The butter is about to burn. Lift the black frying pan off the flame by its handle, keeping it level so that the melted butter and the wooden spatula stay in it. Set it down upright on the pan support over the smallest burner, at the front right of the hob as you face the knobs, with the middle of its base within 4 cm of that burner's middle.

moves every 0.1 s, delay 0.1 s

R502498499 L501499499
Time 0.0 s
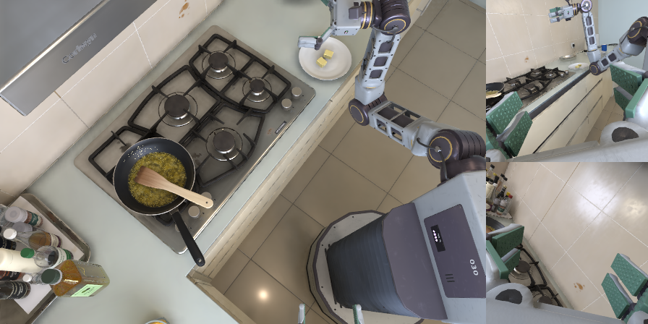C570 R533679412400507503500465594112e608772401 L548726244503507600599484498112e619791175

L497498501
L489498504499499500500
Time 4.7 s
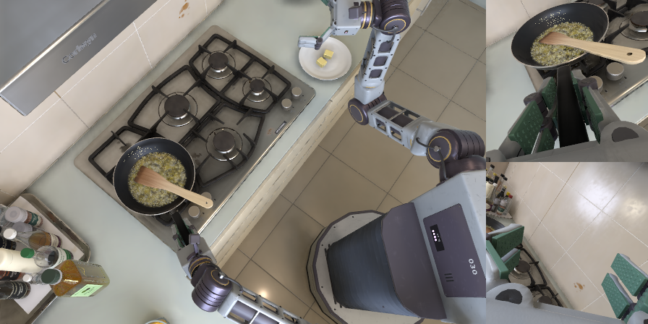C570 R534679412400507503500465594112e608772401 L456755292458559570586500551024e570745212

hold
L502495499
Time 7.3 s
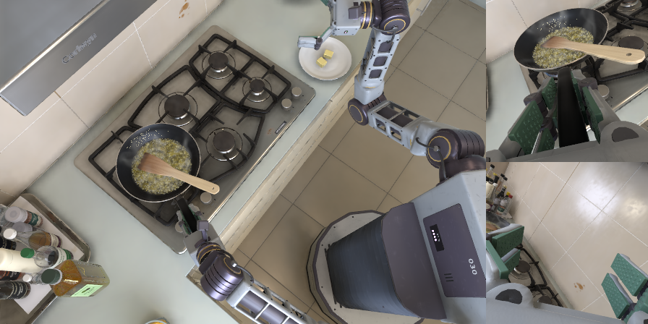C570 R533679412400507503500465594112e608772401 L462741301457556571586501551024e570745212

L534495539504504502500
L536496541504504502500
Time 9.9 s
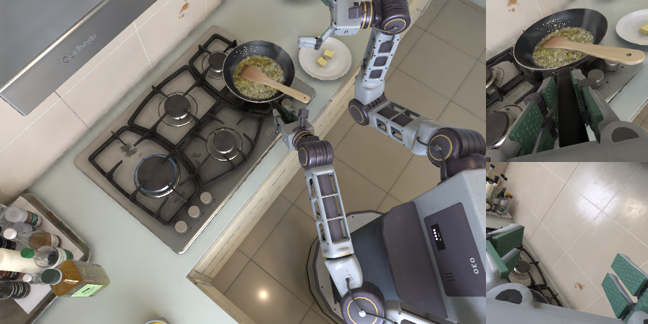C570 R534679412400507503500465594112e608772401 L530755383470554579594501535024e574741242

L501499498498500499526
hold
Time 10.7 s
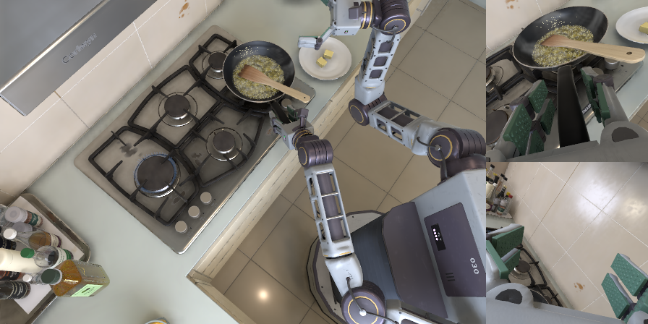C570 R533679412400507503500465594112e608772401 L530756383471556578594500535050e575740243

L504488491499499500500
L507481485499499499500
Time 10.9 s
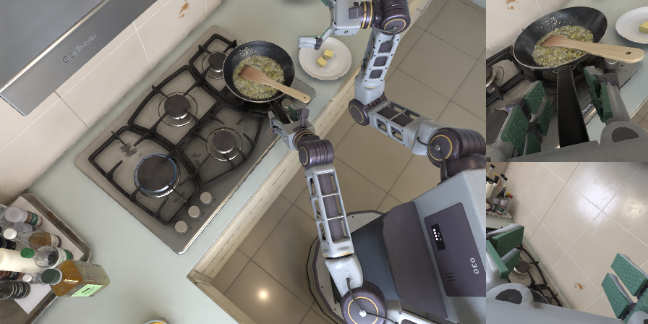C570 R533679412400507503500465594112e608772401 L530755383471556578594501535058e574740242

L509475478498500499536
L512471470498500499500
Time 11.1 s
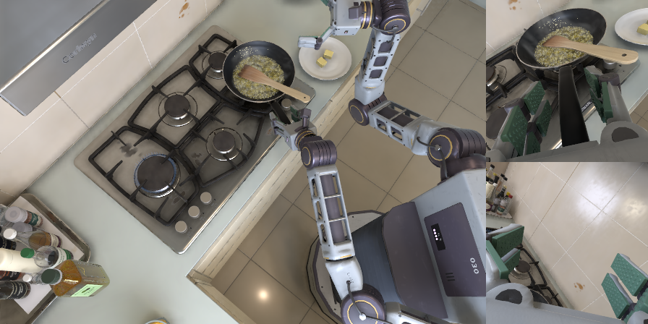C570 R533679412400507503500465594112e608772401 L531753381470556577594501535059e573739240

L514470464498500499540
L516472460498500498528
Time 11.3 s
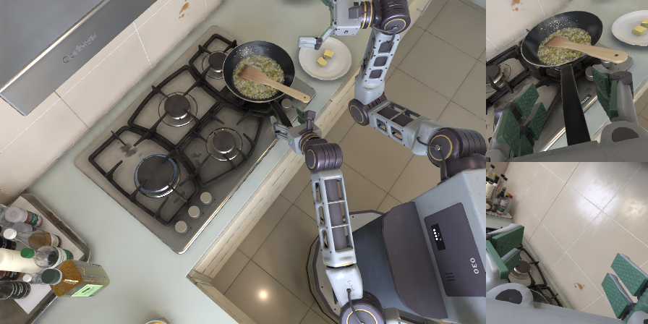C570 R533679412400507503500465594112e608772401 L534746374471558576593501536084e571737234

L516475460498500498500
L515479462497500499500
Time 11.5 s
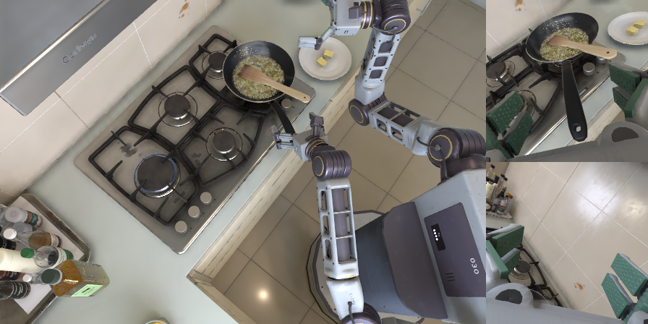C570 R534679412400507503500465594112e608772401 L537740366471559575593500536112e569736227

L513483468
L510487477
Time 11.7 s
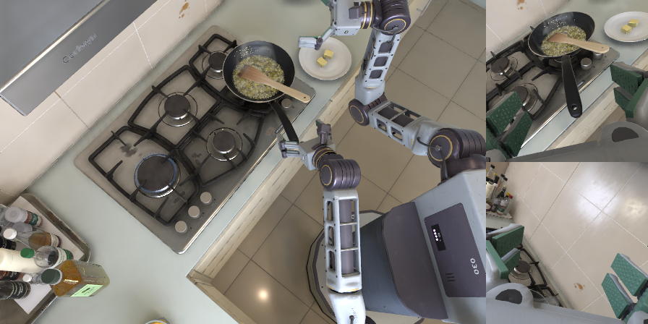C570 R534678412400507503500465594112e608772401 L540736358471560574593500536112e568735221

L506493487
L503496495499501499500
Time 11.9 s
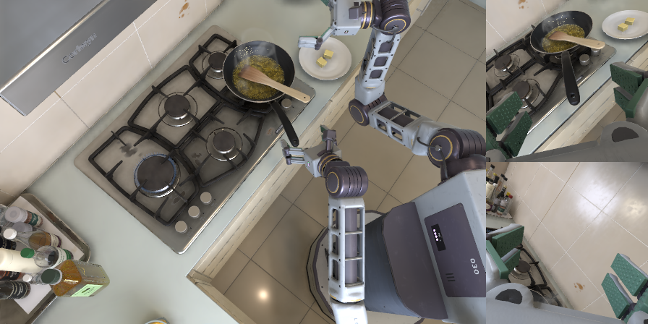C570 R534678412400507503500465594112e608772401 L542733353471561574593500536112e567734217

hold
hold
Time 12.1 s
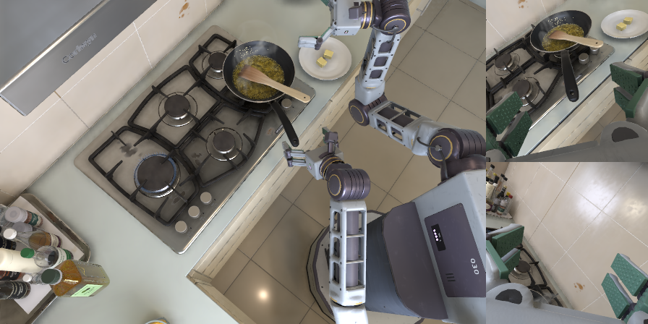C570 R534679412400507503500465594112e608772401 L542733352472561574593500536112e567734216

hold
hold
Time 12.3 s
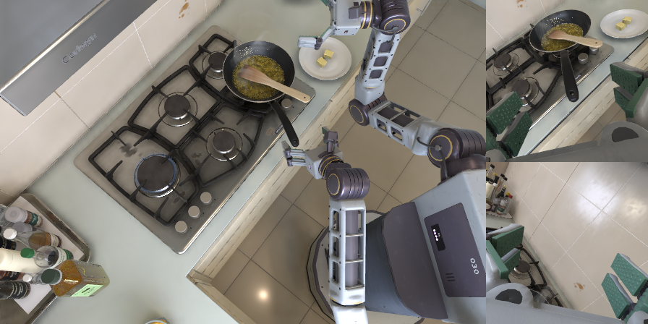C570 R533679412400507503500465594112e608772401 L542733352472562574594500535112e567734216

hold
hold
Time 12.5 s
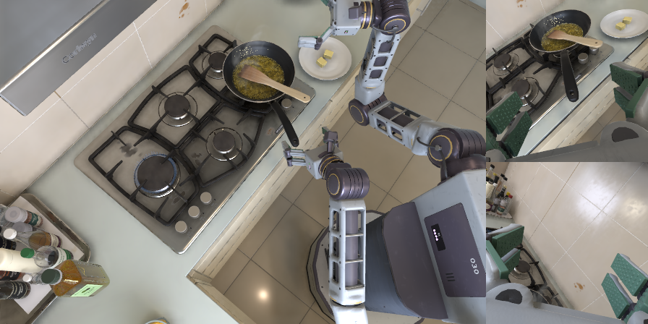C570 R533679412400507503500465594112e608772401 L542733352472562574594500535112e567734216

hold
hold
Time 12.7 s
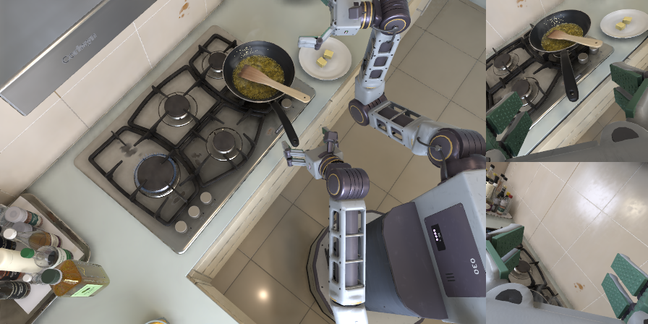C570 R533679412400507503500465594112e608772401 L542733352472562574594500535112e567734216

hold
hold
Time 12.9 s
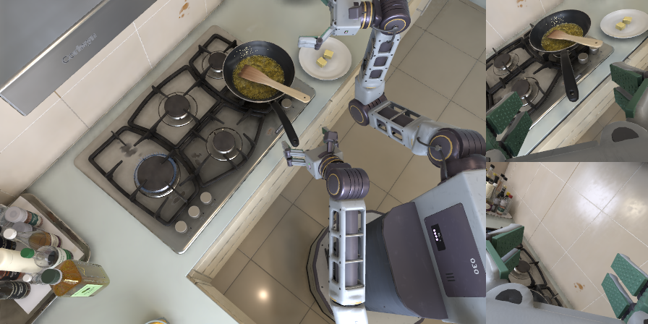C570 R533679412400507503500465594112e608772401 L542733352472562574594500535112e567734216

hold
hold
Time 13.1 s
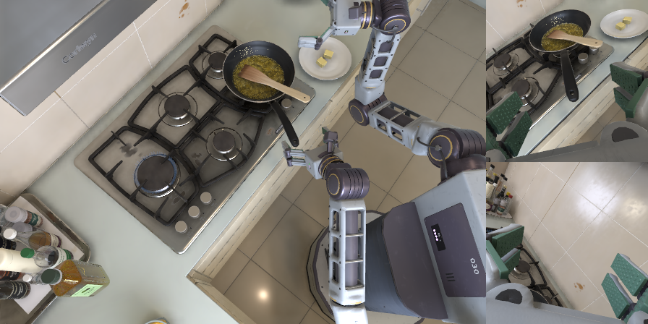C570 R533679412400507503500465594112e608772401 L542733352472562574594500535112e567734216

hold
hold
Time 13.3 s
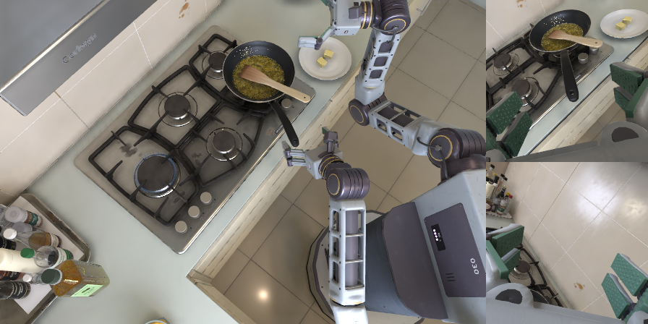C570 R533679412400507503500465594112e608772401 L542733352472562574594500535112e567734216

hold
hold
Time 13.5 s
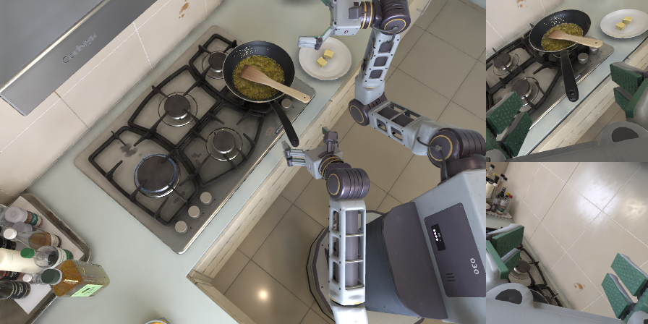C570 R533679412400507503500465594112e608772401 L542733352472562574594500535112e567734216

done
